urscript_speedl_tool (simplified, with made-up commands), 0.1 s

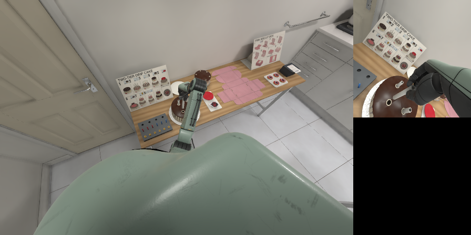R 52 713 572, 4 100 2, -41 0 91, 7, tips 20 44 149, 31 72 149, 8 69 149, -14 50 73. Base. Head -44 60. Camera 1751, 0 87 50, 100 0 0

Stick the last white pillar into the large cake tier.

speedl(in_tool([-0.007, -0.001, -0.005, 0.03, -0.01, 0.05]), a=5)
rq_move(255)
set_thumb([0.000, 0.000, 0.000])
set_index([0.000, 0.000, 0.000])
set_middle([0.000, 0.000, 0.000])
set_ring([0.000, 0.000, 0.000])
set_base([0.000, 0.000, 0.00])
set_head([0.00, 0.00])
